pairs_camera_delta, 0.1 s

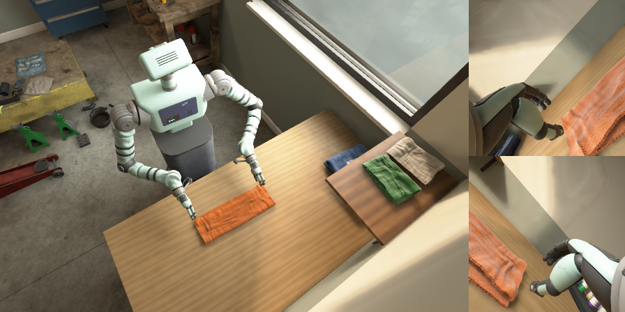R -211 293 1254, 26 84 47, 41 35 -84, 42, tips 13 12 104, 18 66 105, 4 67 105. L 134 141 1349, 26 85 47, -41 -34 85, 42, tips 13 -12 105, 18 -67 105, 4 -67 105. Base. Camera 1342, 3 -48 -88

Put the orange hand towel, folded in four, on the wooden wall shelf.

R: position x=+1 y=-1 z=+0 rotation rx=-0.1 ry=-0.1 rz=+0.1 grip=-1 thumb thumb_x=+0 thumb_y=+0 thumb_z=+0 index index_x=+0 index_y=+0 index_z=+0 middle middle_x=-1 middle_y=+0 middle_z=+0 | L: position x=+0 y=-1 z=+0 grip=-1 thumb thumb_x=+0 thumb_y=+0 thumb_z=+0 index index_x=+0 index_y=+0 index_z=+0 middle middle_x=+0 middle_y=-1 middle_z=+0 | base forward=-7 left=+14 turn_left=-3.2
